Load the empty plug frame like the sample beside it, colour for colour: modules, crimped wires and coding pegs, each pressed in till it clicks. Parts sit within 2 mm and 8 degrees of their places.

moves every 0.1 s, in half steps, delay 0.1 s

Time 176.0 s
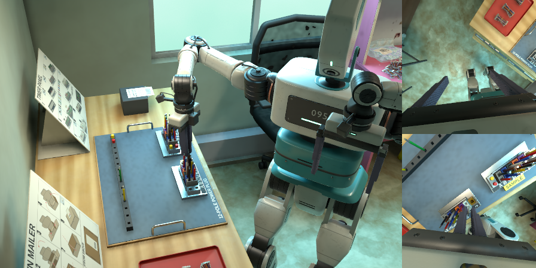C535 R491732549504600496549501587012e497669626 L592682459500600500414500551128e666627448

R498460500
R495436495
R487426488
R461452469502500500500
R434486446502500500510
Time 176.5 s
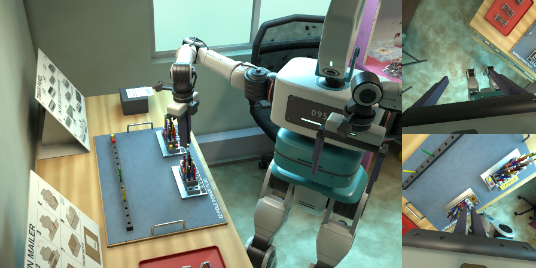C535 R490720548504600496549501587012e494669623 L592682459500600500414500551128e666627448

R412510429502500502500
R401518420502500504500
R397520418504500504500
R397520416503500506500e457514402 Le498500500
R397520416
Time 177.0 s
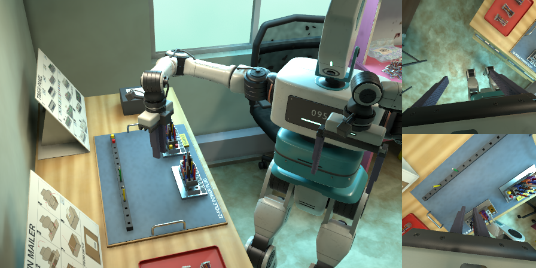C535 R467720529504600499549499587022e479673601 L592682459500600500414500551128e666627448

R397516418499500506500
R410522429501500506500
R428524445
R459528469
R483530490
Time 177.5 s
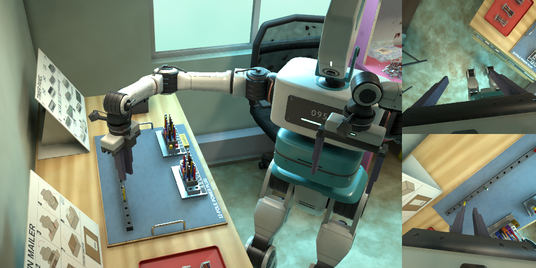C535 R443726509501600501549499587022e473676575 L592682459500600500414500551128e666627448

R494520499
R498508502
hold
hold
hold
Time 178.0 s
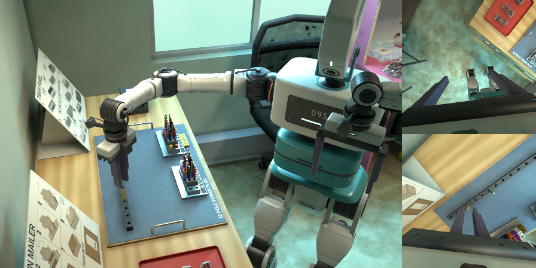C535 R441730508500600500549500587022e473677575 L592682459500600500414500551128e666627448

R500524498
R500546498
R498544500
R498528500500500500478
R500512500
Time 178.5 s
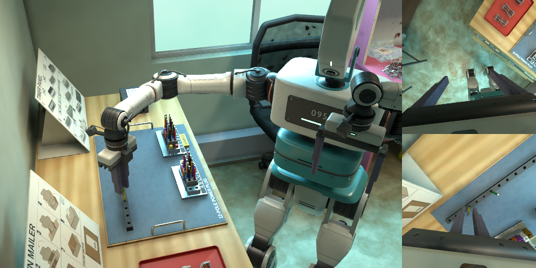C535 R441738508500600500549500587022e473679575 L592682459500600500414500551128e666627448

hold
hold
R500500500
hold
R500498500
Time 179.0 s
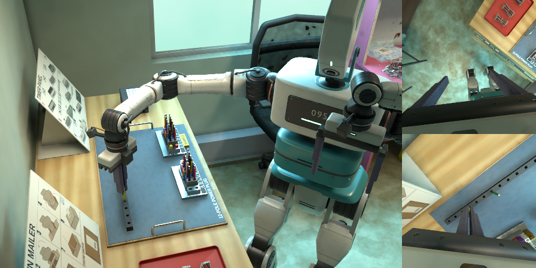C535 R441739508500600500549500587005e473679575 L592682459500600500414500551128e666627448

R500482500
R502464500
R511448507
R524444521
R551458544498502498500
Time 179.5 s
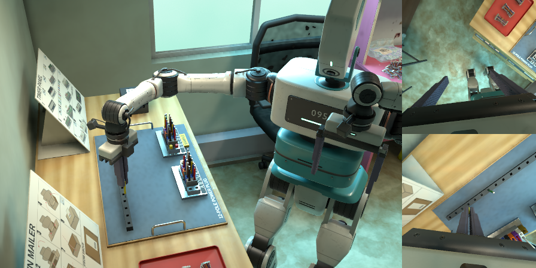C535 R443730509499600500549500587005e473677576 L592682459500600500414500551128e666627448

R579478566
R594488577498500496500
R599488580
R601488582501500492500
R599490582499500492500
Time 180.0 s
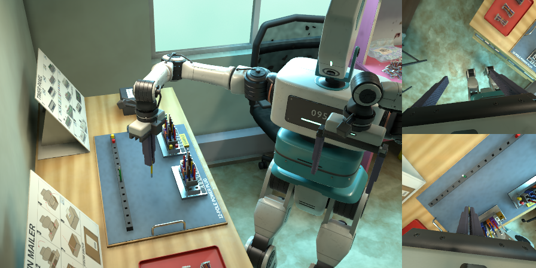C535 R465724528500600498549502587005e478674598 L592682459500600500414500551128e666627448

R593498579
R584506576e557488583
R560510555
R535512532
R516510516
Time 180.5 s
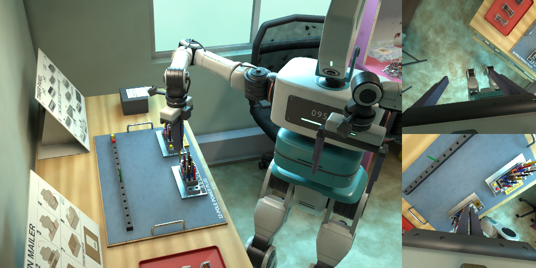C535 R485724546503600497549501587005e491670621 L592682459500600500414500551128e666627448

R509504509
hold
hold
hold
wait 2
R500506500500500498500
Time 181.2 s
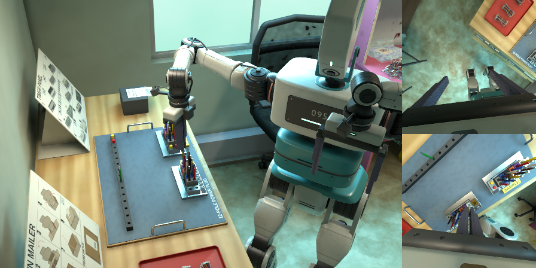C535 R487725548503600498549500587005e494669623 L592682459500600500414500551128e666627448

R498512500
R498518498
R500522498
R502526500
R500526500
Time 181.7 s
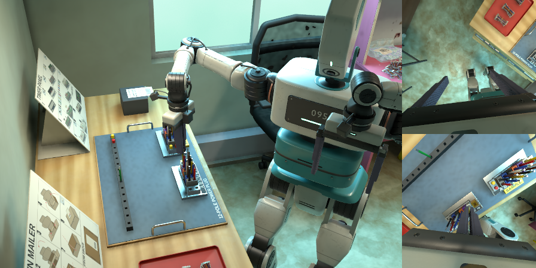C535 R487731548504600498549500587005e494669624 L592682459500600500414500551128e666627448

R500524500
R500520500
R502518500
hold
R502508500
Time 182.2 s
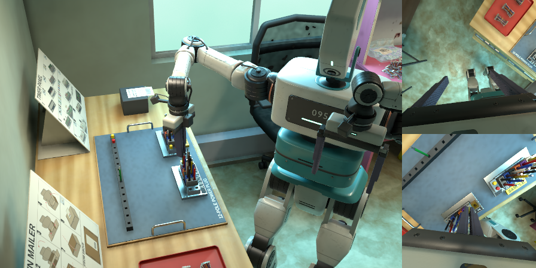C535 R487733548504600498549500587005e494668624 L593682459500600500414500551128e666627448

R502500500
R502498500
hold
hold
hold
R500498500500500498510
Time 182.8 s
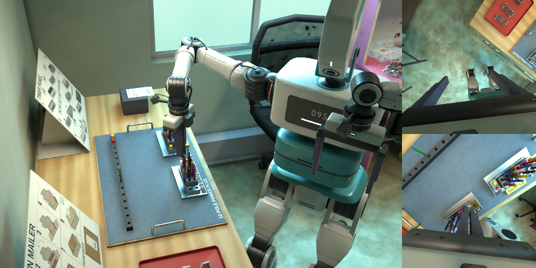C535 R487733548504600498549500587005e494668624 L592682459500600500414500551128e666627448

R500498500500500498508
hold
hold
hold
hold
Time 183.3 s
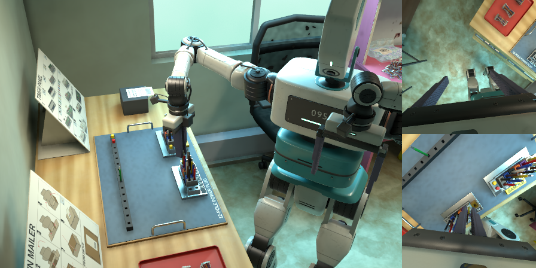C535 R487732548505600498549500587013e494668624 L592681459500600500414500551128e666627448

R500496500
R500480500
R500460500
R494436497
R483426494
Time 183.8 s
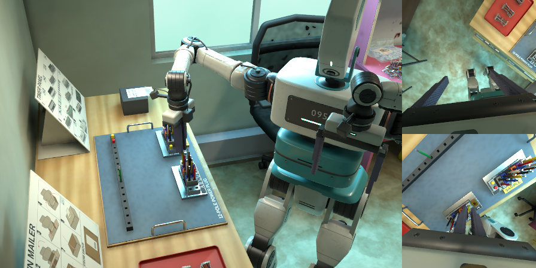C535 R487726548505600498549500587013e494669623 L592682459500600500414500551128e666627448

R451454484502504500500
R418490474502510502508
R391512467502516502500
R377520464504520504500
R371524463504522504500
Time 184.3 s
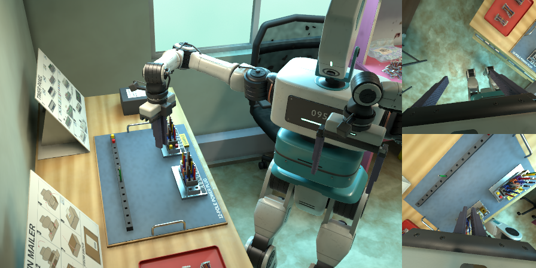C535 R467719542504600498557499582013e486670614 L592682459500600500414500551128e666627448

R373524463501522506500
R381526466501520506500
R395528470501514506500e471512434
R432534480e483504460
R469534492
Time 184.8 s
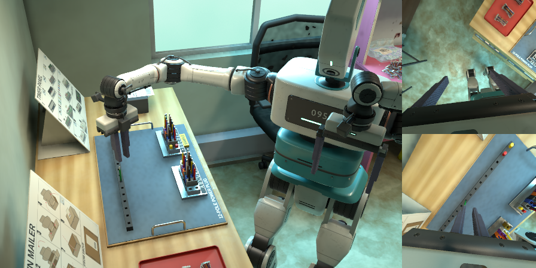C535 R437726532502600500570499572021e477675595 L592681459500600500414500551128e666627448

R490520499
R496508500
R498502500
hold
hold
R500524500500502500500
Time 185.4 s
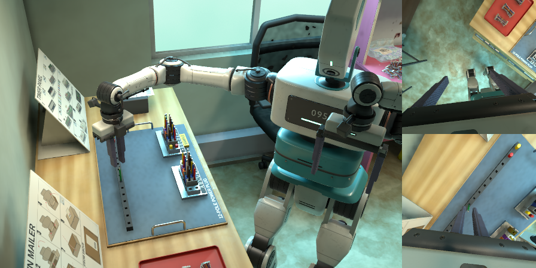C535 R435730532500600500570500572021e476675593 L592682459500600500414500551128e666627448

R498546500
R498542500
R500526500500500500479
R502512500
hold
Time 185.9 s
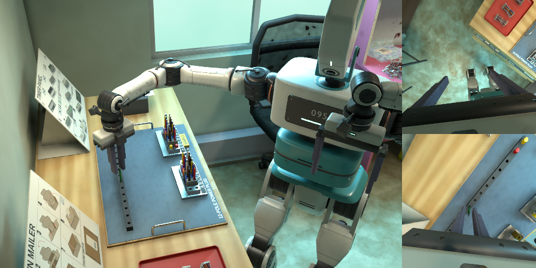C535 R434739532500600500570500571021e476676594 L592682459500600500414500551128e666627448

hold
hold
hold
R498498498
R500484498
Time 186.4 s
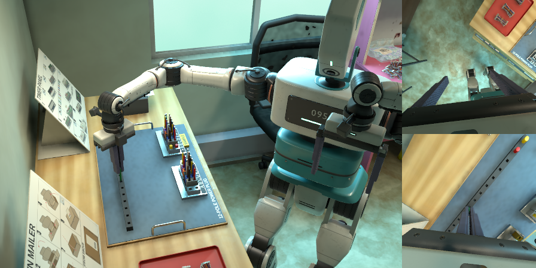C535 R434739532500600500570500571004e476676594 L592682459500600500414500551128e666627448

R502466500
R509450505
R523446511
R556462525
R588482538498500498500
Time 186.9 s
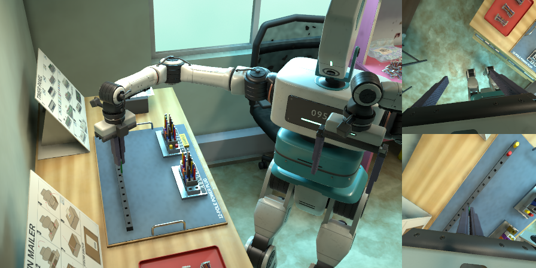C535 R437729533500600500570500571004e477675595 L592682459500600500414500551128e666627448

R607492547496500496500
R613496549497500494500
R615496548497500492500
R615496548497500492500e556486573
R612504545e557492565
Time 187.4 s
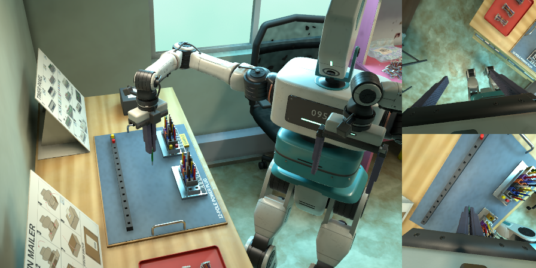C535 R464726545502600497570501571004e488669617 L592682459500600500414500551128e666627448

R602510538498500496500
R574512525
R543512511
R522510505
R512506503
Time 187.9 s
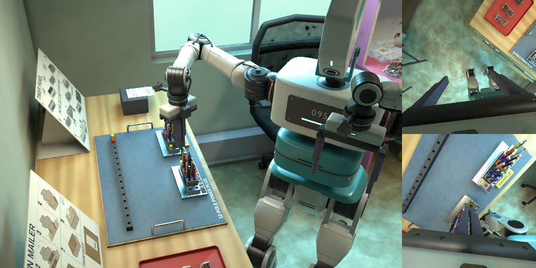C535 R486728553504600496570500571004e500667629 L592682459500600500414500551128e666627448

hold
hold
hold
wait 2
R500504500498500500500
R500508500
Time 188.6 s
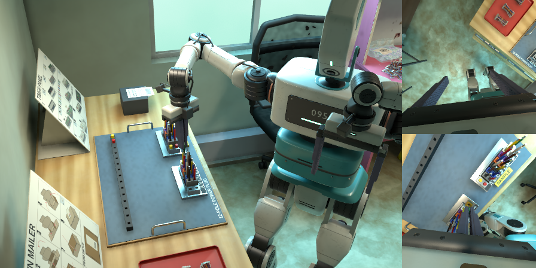C535 R488728554504600496570500571004e501667630 L592682459500600500414500551128e666627448

R500516500
R500522500
R500526500
R500528500
R500526500
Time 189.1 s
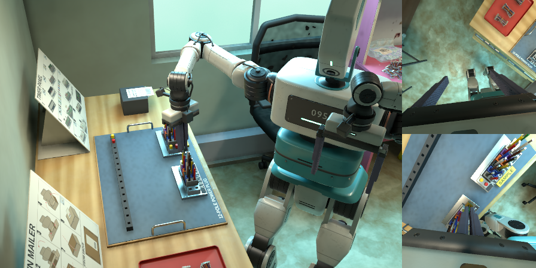C535 R488733554505600495570500571004e501666630 L592682459500600500414500551128e666627448

R500520500
R500518500
R500518500500500498500
R500508500
R502498500
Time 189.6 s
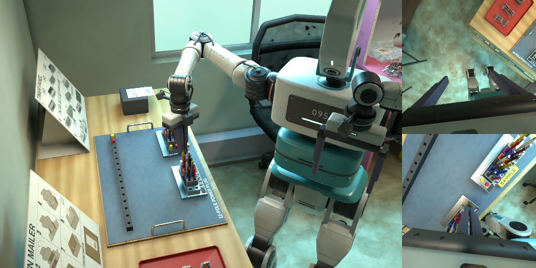C535 R488736554505600495570500571004e502666630 L593682459500600500414500551128e666627448

R502496500
hold
hold
hold
R502496500500500500510
R502496500500500500508
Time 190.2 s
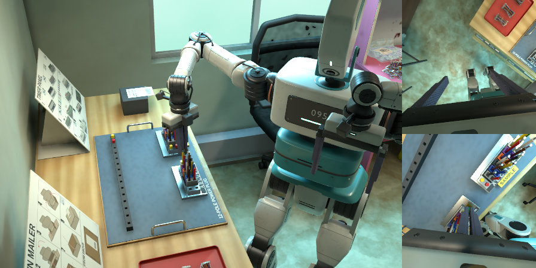C535 R488736554505600495570500571004e502666630 L592681459500600500414500551128e666627448

hold
hold
R500494500
R498480500
R498460500e496510498
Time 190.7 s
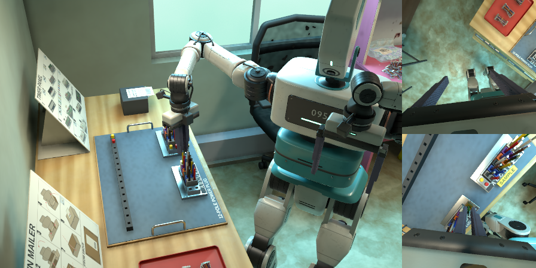C535 R488733554505600495570500571012e502666631 L592682459500600500414500551128e666627448

R494438501
R485428508
R457458525500504500500
R427498542502508500511
R403522557504512500500e511500509
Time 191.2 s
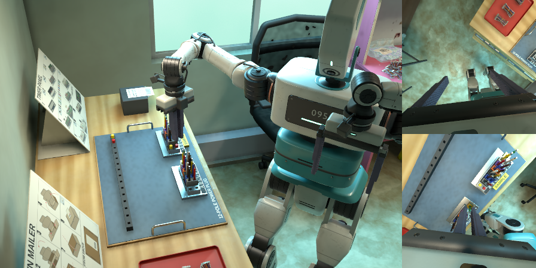C535 R481721558504600495572500570012e502667631 L592682459500600500414500551128e666627448

R390530564504516502500
R385534567504520502500
R385534567504520504500
R383534567505520505500e480502484
R383534567505520505500e471512476
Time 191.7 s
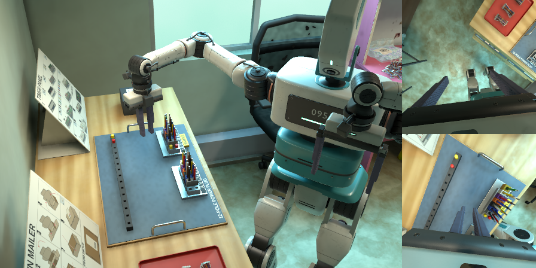C535 R448730576503600497583499556023e501666630 L592682459500600500414500551128e666627448

R383534567504520504500
R386532565503518506500
R399534559504512504500
R418534547504508504500
R451534526
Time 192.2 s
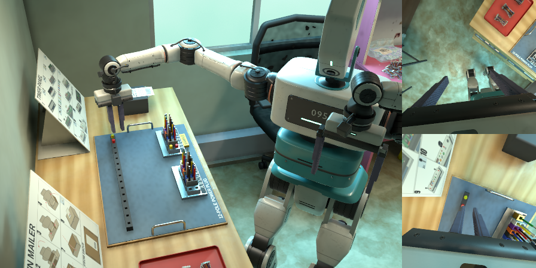C535 R421739592502600499590499544023e490669619 L592682459500600500414500551128e666627448

R481532510
R496522502
hold
hold
hold
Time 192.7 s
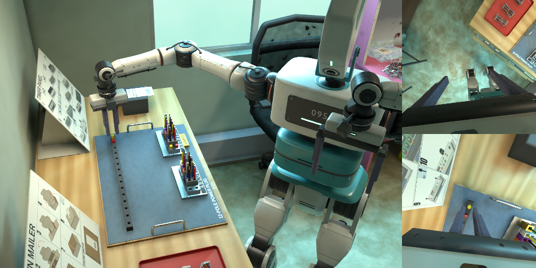C535 R418744593500600500590500543023e489670618 L592682459500600500414500551128e666627448

hold
R500514498
R502526496
R500524496
R500514498500500500477
R500506500
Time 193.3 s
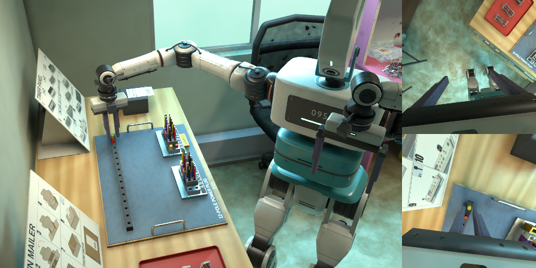C535 R418748593500600500590500543023e489670617 L592682459500600500414500551128e666627448

R500502500
hold
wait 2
R500498500
R500482500
R502462498
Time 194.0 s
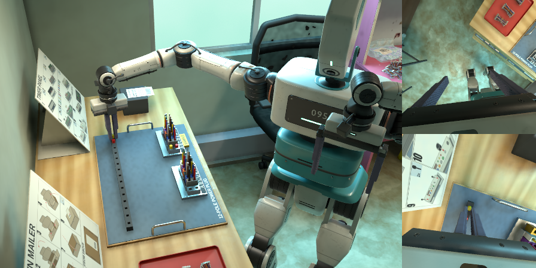C535 R418749593500600500590500543010e489670617 L592682459500600500414500551128e666627448

R509450489
R521448474
R544466447e514502518
R568488421
R579500407
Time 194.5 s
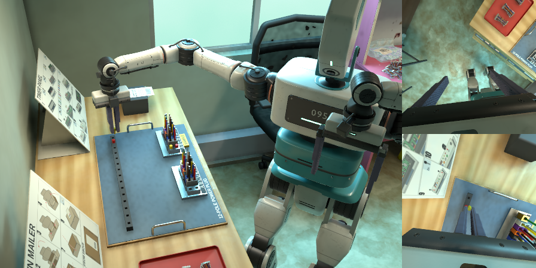C535 R426737584499600500590501543010e492669622 L592681459500600500414500551128e666627448

R584502403
R586502401
R586500399
R586500399
R584502401
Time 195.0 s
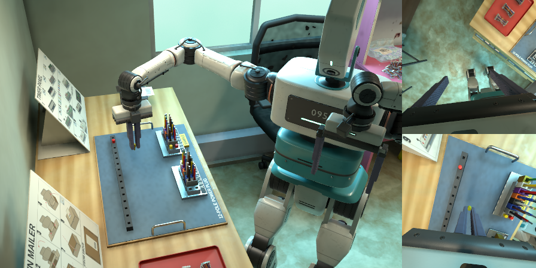C535 R446737561499600501590501543010e492668621 L592682459500600500414500551128e666627448

R584502401
R586500401
R586500401
R584502401
R584500403
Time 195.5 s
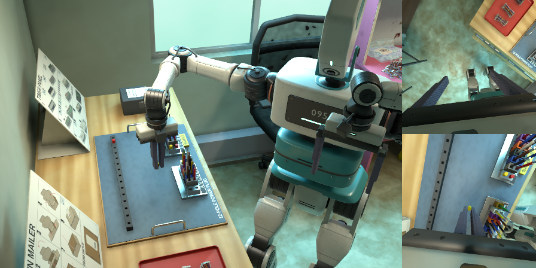C535 R470737534499600501590500543010e482672608 L592682459500600500414500551128e666627448

R583502409e464520409
R578506437e478512433
R570512472e488504462
R550514502e499500494
R530510518e505504513
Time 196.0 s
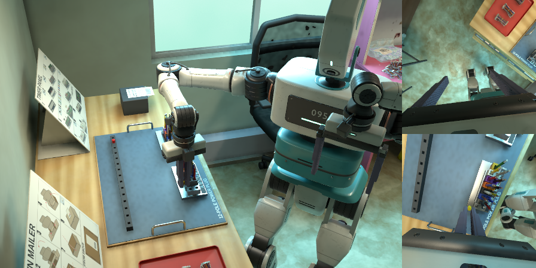C535 R492739515499600501590500543010e475677588 L592682459500600500414500551128e666627448

R516508516e504502515
R507506509
R502502504
hold
hold
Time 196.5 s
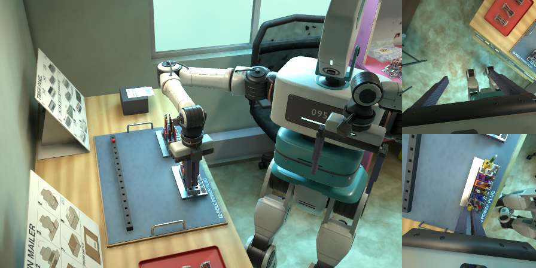C535 R496741518500600500590500543010e475677590 L592682459500600500414500551128e666627448

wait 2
R500502500
R500506500
R500512500
R500518500
R500520500
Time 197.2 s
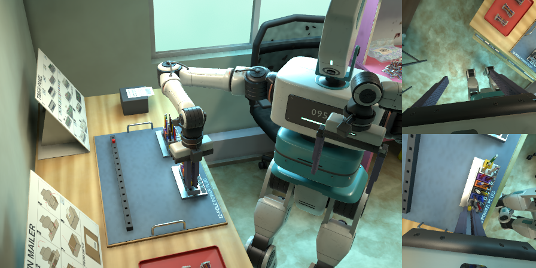C535 R496742518500600500590500543010e475677590 L592682459500600500414500551128e666627448

R500520500
R500522502
R500524502
R500524502
hold
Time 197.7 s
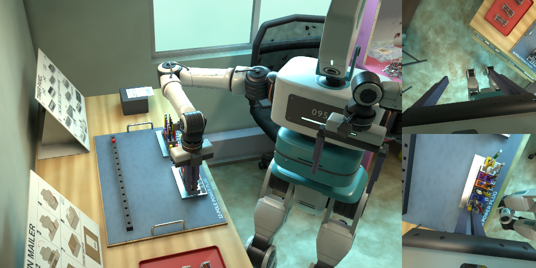C535 R496746518499600500590501543010e475678590 L593682459500600500414500551128e666627448

R500508502
R500498502
R500496502
hold
hold
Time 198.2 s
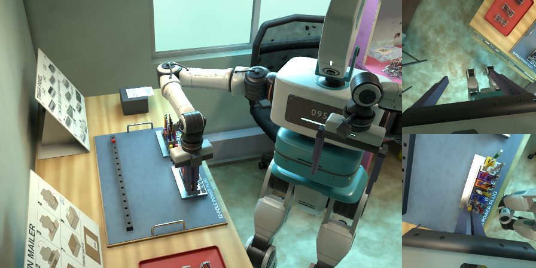C535 R496746518500600500590500543010e475678590 L592682459500600500414500551128e666627448

hold
R500496502500500500510
R500496502500500500506
hold
hold
R500494500
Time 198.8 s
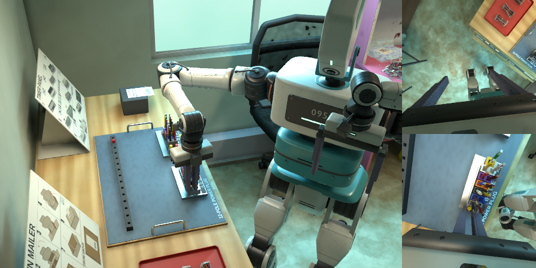C535 R496745518500600500590500543016e476678591 L592681459500600500414500551128e666627448

R500480498
R500458498502498500500
R500424500502494500500
R498398502500492500507
R488404513500492500500
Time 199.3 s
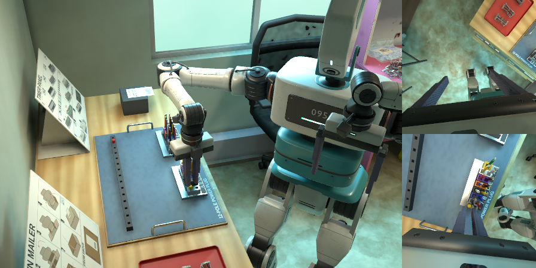C535 R496735518500600500589500545016e475676590 L592682459500600500414500551128e666627448

R473432527500490500500
R448474548500488500500
R426506568502488500500
R412522580502486500500
R405526586500484500500e544492586
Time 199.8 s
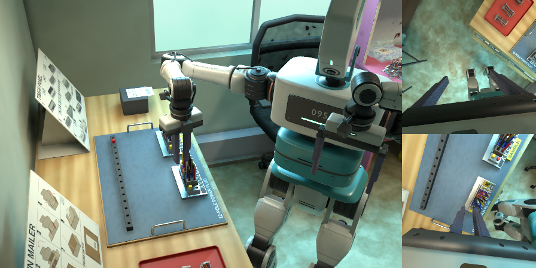C535 R485722528500600500584500554023e479672601 L592682459500600500414500551128e666627448

R403526587500484500500e544496576
R405524588500484500500
R405526588502482502500
R405526588502482502500
R403526587500484502500
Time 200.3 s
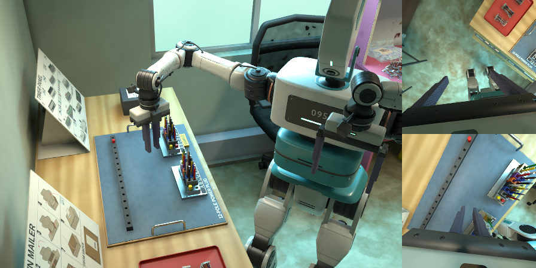C535 R457729554501600500574500567023e491670621 L592681459500600500414500551128e666627448

R403526587500486502500
R403526587502486502500e502504502
R404526583502488502500e491510491
R410528578502490502500
R421532569502492502500
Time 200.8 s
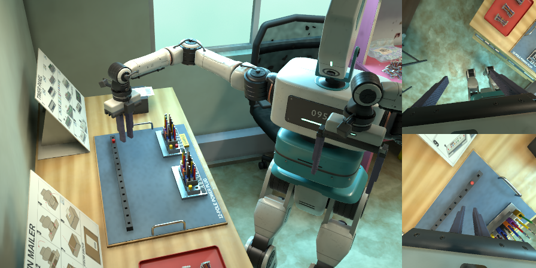C535 R433736575501600499566500575023e492670622 L592682459500600500414500551128e666627448

R451536543
R478534514
R494520501
hold
hold
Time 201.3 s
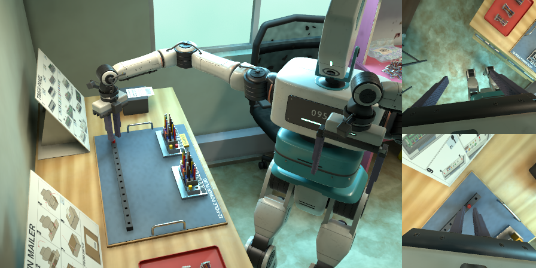C535 R421744586500600500564500577023e489671618 L592682459500600500414500551128e666627448

hold
hold
R500514498
R500528496
R500526498
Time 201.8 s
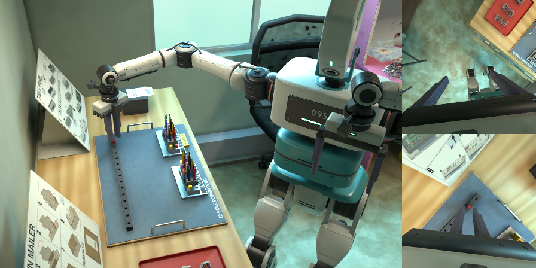C535 R421746586500600500564500577023e489671618 L592682459500600500414500551128e666627448

R500516498500500500477
hold
hold
R500500500
hold
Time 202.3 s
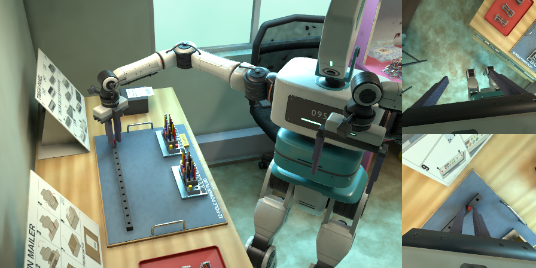C535 R421749585500600500564500577020e489671617 L592682459500600500414500551128e666627448

hold
R500496500
R500480500
R502462498
R516456484
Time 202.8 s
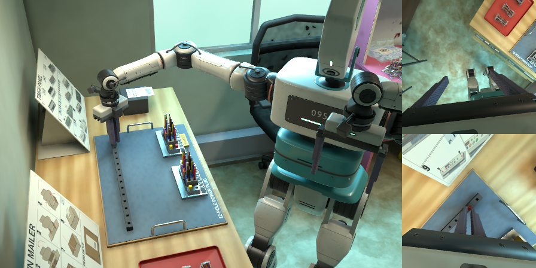C535 R421747585500600500564500577010e489671618 L592682459500600500414500551128e666627448

R536458464
R563466439
R584476417e512502516
R593480408e505508507
R593480406
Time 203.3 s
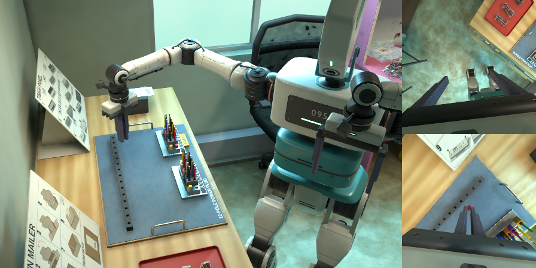C535 R434737573499600501564500577010e492669621 L592681459500600500414500551128e666627448

R595482406
R596482404
R596482404
R596482404
R595482406
